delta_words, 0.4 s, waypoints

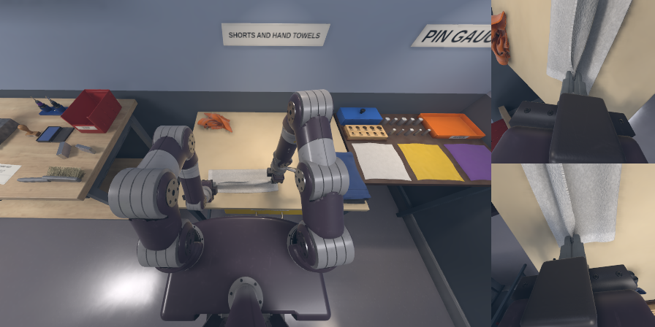R 145 760 371, 0 100 4, 0 -4 100, 5. L -169 773 352, 8 76 65, 3 65 -76, 5. Base. Head 0 58. Camera 1606, 0 85 53, 100 0 0

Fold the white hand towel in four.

R down 12 near 10 tipnear 2 close 5 L right 0 tipaway 0 close 5 B500500500
